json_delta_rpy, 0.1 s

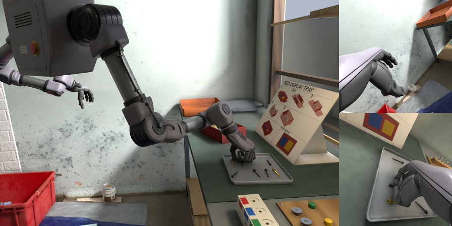R 415 -502 2, -3 10 -99, 27 -96 -10, 0, tips 15 38 107, 21 53 109, 5 43 72, -11 40 64, -27 38 58. L 350 411 170, 22 9 -97, -91 -34 -24, 70, tips 15 -4 124, 24 -89 125, 5 -89 125, -15 -90 122, -37 -90 109. Base. Camera -450 -877 450, 74 62 -25, 63 -77 -5

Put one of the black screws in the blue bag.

{"right": {"position": {"x": 0.0, "y": 0.0, "z": 4.5}, "index": {"index_x": 0.0, "index_y": -0.9, "index_z": -0.7}, "middle": {"middle_x": 0.0, "middle_y": 0.0, "middle_z": -1.1}, "ring": {"ring_x": 0.0, "ring_y": 0.0, "ring_z": -1.1}}}
